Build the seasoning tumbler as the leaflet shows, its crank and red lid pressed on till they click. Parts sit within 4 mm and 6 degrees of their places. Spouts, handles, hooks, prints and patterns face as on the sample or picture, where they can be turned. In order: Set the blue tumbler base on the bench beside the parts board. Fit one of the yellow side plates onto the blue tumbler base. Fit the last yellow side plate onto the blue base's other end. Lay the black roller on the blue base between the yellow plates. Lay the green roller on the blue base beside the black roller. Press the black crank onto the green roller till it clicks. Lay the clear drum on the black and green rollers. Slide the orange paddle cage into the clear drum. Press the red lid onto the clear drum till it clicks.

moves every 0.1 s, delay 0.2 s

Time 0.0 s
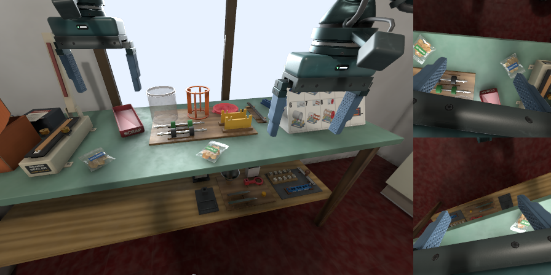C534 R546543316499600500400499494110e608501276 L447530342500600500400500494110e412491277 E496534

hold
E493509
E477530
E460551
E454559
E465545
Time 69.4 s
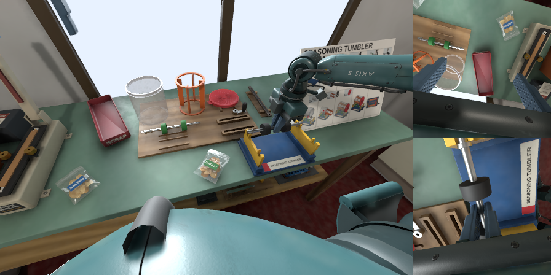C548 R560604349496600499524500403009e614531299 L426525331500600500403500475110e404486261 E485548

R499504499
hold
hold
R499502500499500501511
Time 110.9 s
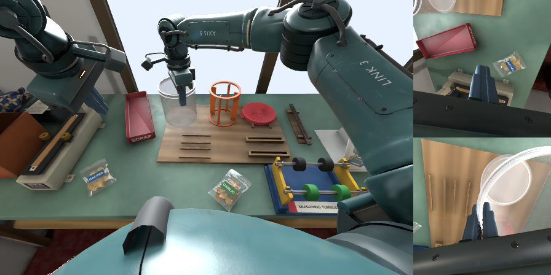C548 R481588367498600500463499593004e543524325 L442560324491594533480531407000e394491256 E485548

R530492465500500516500e573492492
R535492462500500518500e579498485
R538493462499500519500e578506478
R539494464499501520500
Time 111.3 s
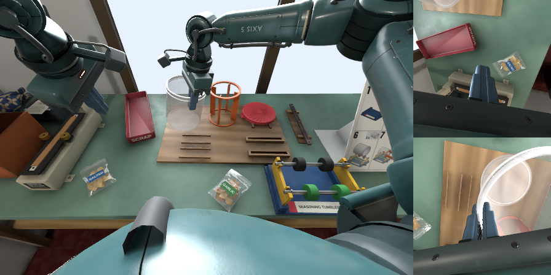C548 R491584354478598502464490593004e566519324 L442560324491594533480531407000e394491256 E485548

R541495467499502519500
R543495469498503519500
R543495471497504519500
R545496473496504519500
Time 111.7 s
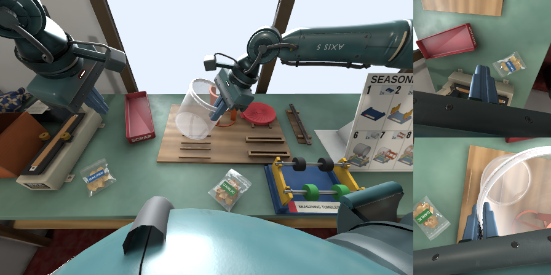C548 R507581339452587502470481593004e599524312 L442560324491594533480531407000e394491256 E485548

R546497475496504518500
R547497476496504518500
R548497477495504519500
R548496478495504519500
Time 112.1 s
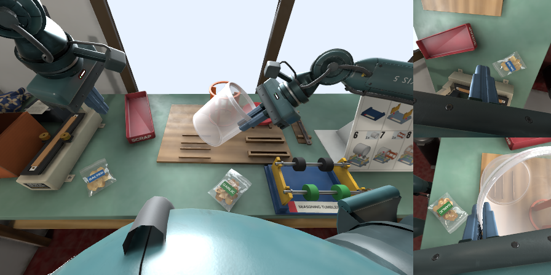C548 R526579328430571502481479596004e623536287 L442560324491594533480531407000e394491256 E485548

R549497479495503519500e510519433
R550497479495503519500e503521438
R550497479495502520500e498519446
R550498477494502519500e495515453
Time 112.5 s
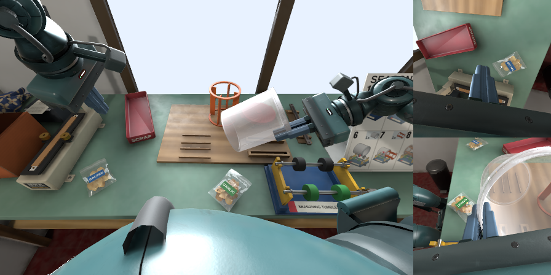C548 R546578318414550502492482598004e631544256 L442560324491594533480531407000e394491256 E485548

R549497476494502519500e493512460
R547497472494501519500e491513464
R545497469495500519500
R543498465494500518500
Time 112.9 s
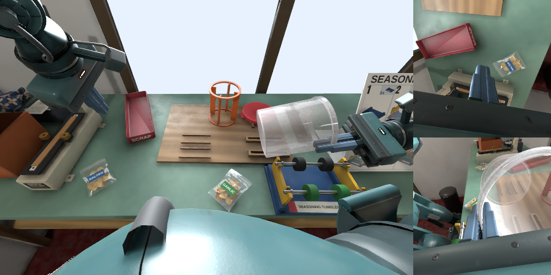C548 R564577309404528503499488599004e630551235 L442560324491594533480531407000e394491256 E485548

R539498463494500516500
R531498466495500510500
R522499472496500504500
R512500484
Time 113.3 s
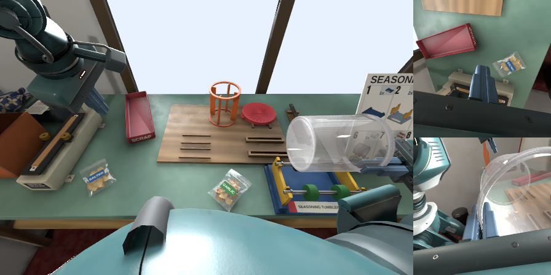C548 R582576293400502503503497600004e625554223 L442560324491594533480531407000e394491256 E485548

R505500494499499501500
hold
hold
R494509501e502498503
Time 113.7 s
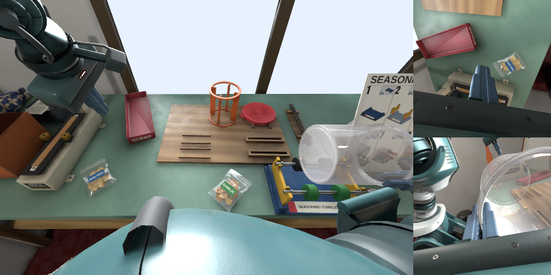C548 R587576287400500502502500600004e623553218 L442560324491594533480531407000e394491256 E485548

R489518502e504495507
R489520502e504497508
R493517501
R496513500
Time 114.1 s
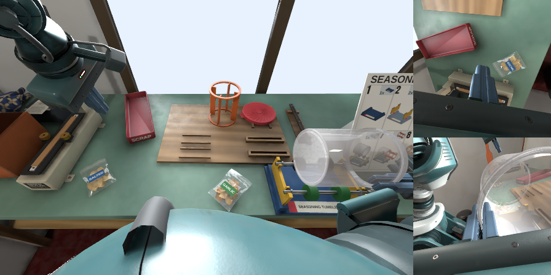C548 R584580288400500502502500600004e624552219 L442560324491594533480531407000e394491256 E485548

R499509501
hold
R500502500
hold
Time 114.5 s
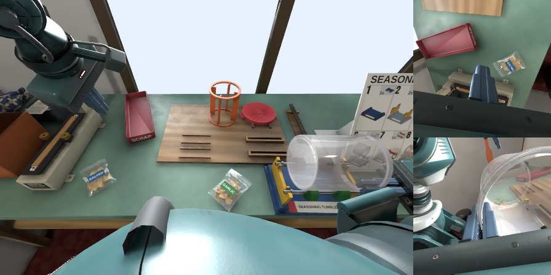C548 R583585288400500502502499600004e625552221 L442560324491594533480531407000e394491256 E485548

hold
R500501500499500500518
hold
hold
hold
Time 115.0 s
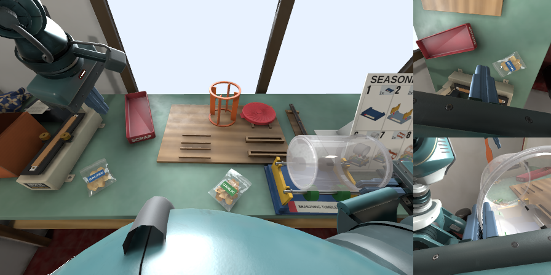C548 R582585288400500502502499600005e625553221 L442560324491594533480531407000e394491256 E485548

hold
hold
R512499500
R523499500500500500492
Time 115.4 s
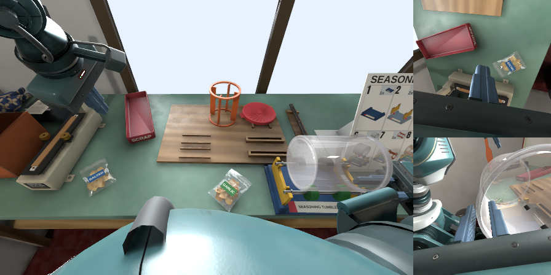C548 R582586288400500502502500600022e625553221 L442560324491594533480531407000e394491256 E485548

R528500500
R526500501
R521495504500500498500
R516490509500500495500
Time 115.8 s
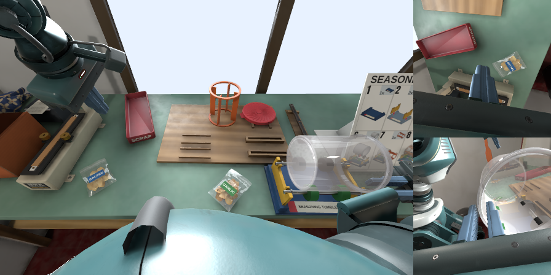C548 R589585288400500502502500600015e626552223 L442560324491594533480531407000e394491256 E485548

R513481517500500491500
R512473526500500488500
R509468533500500485500
R504467538500500484500
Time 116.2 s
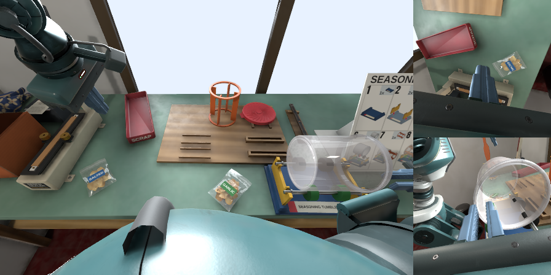C548 R598581292400507502502500600014e627550226 L442560324491594533480531407000e394491256 E485548

R497468542500500484500
R489472543500500485500
R481477543499501485500
R474482543499501484500
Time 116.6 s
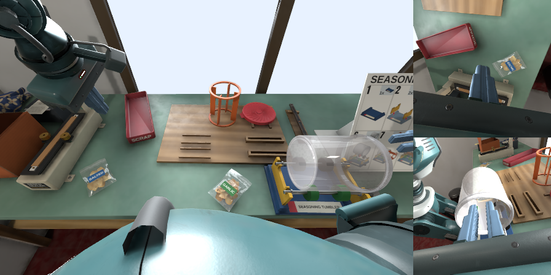C548 R600568307405530502502500600014e630543236 L442560324491594533480531407000e394491256 E485548

R469488542498502484500e501496537
R464494540496503484500e499498539
R461498537495504484500
R459502534495504484500
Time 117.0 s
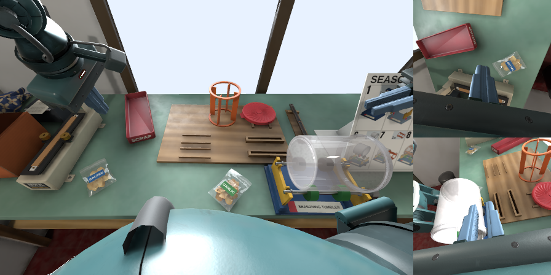C548 R591560326414551502503501600014e632540251 L442560324491594533480531407000e394491256 E485548

R457505532495504484500
R457508531496505484500
R456509530496505484500
R456511529496505485500
